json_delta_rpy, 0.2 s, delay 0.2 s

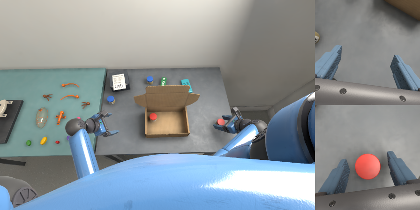R 328 -430 37, 49 30 -82, 53 -85 0, 72. L 408 180 101, 30 -45 -84, -94 -29 -17, 94. Base. Camera 91 -11 892, 43 -8 -90, -18 -98 0

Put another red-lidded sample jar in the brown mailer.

{"right": {"position": {"x": 0.1, "y": -0.3, "z": -0.4}, "grip": 0.38}}
